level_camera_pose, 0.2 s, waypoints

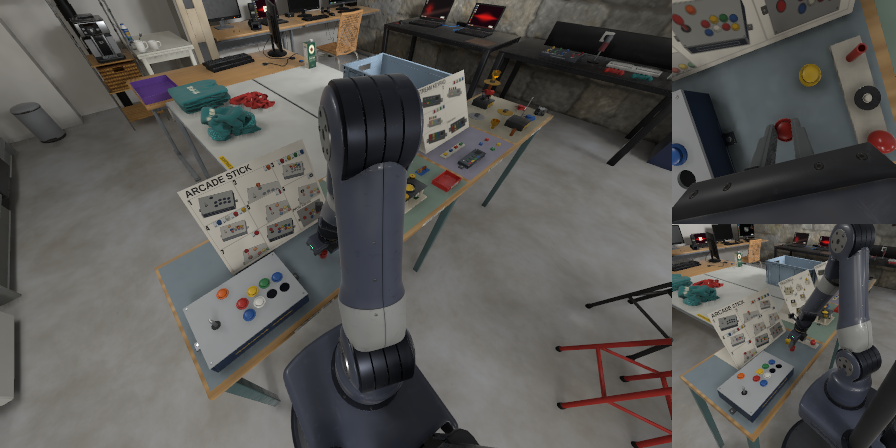R -45 649 440, -19 95 23, 78 0 63, 23. Camera 711, 0 77 64, 100 0 0
R489662360481595523578500563023

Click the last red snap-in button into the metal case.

R489652360481595523578500563015
